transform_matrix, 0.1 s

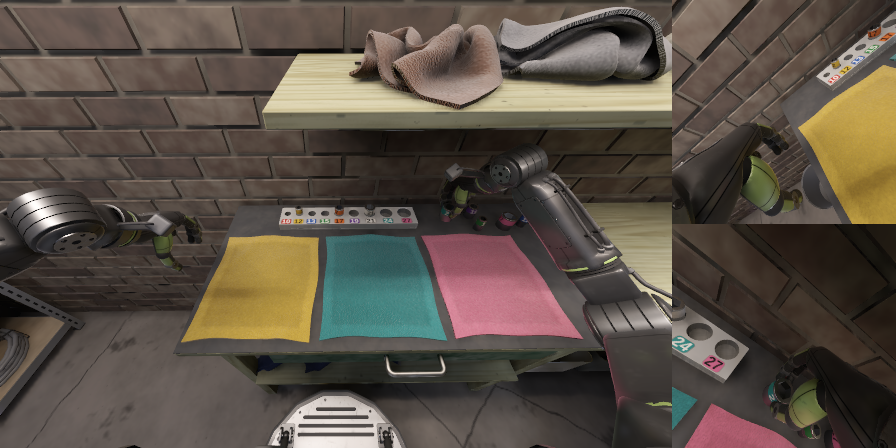R 571 -316 867, 0 1 -100, 100 -1 0, 27, tips 15 26 124, 24 68 125, 7 68 125, -10 43 56, -22 42 51. L 407 328 888, 0 1 -100, -100 1 0, 60, tips 15 -9 124, 24 -84 125, 6 -84 125, -10 -40 66, -22 -39 60. Base. Head 0 45. Camera 103 0 1278, 71 0 -71, 0 -100 0
right matrix: 0.006 1.000 -0.002 0.571 1.000 -0.006 0.008 -0.316 0.008 -0.002 -1.000 0.867; gripper: 0.027; thumb: 0.015 0.026 0.124; index: 0.024 0.068 0.125; middle: 0.007 0.068 0.125; ring: -0.010 0.043 0.056; little: -0.022 0.042 0.051
left matrix: -0.006 -1.000 -0.001 0.407 -1.000 0.006 0.008 0.328 -0.008 0.001 -1.000 0.888; gripper: 0.060; thumb: 0.015 -0.009 0.124; index: 0.024 -0.084 0.125; middle: 0.006 -0.084 0.125; ring: -0.010 -0.040 0.066; little: -0.022 -0.039 0.060
base: 0.000 0.000 0.000
head: -0.001 0.786

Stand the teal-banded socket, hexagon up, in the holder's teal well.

right matrix: 0.006 1.000 -0.002 0.576 1.000 -0.006 0.007 -0.288 0.007 -0.002 -1.000 0.870; gripper: 0.013; thumb: 0.016 0.042 0.120; index: 0.023 0.059 0.123; middle: 0.006 0.061 0.122; ring: -0.010 0.042 0.056; little: -0.021 0.041 0.051
left little: -0.021 -0.039 0.060
head: -0.003 0.785
